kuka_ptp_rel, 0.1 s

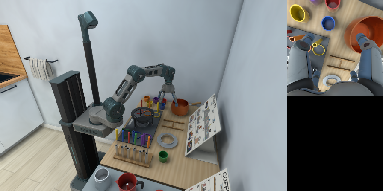R joints 17 -69 34 71 2 73 79, 515 317 998, 2 1 -100, 87 -48 1, 160, tips 0 -91 157, 91 0 157, 0 92 157, -92 0 157. Torso joints 592. Base. Camera 656 -794 1671, -26 83 -49, 95 30 0

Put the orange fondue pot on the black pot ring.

PTP_REL {A1 -2.56, A2 3.38, A3 3.36, A4 -5.60, A5 -0.14, A6 2.42, A7 -1.64}
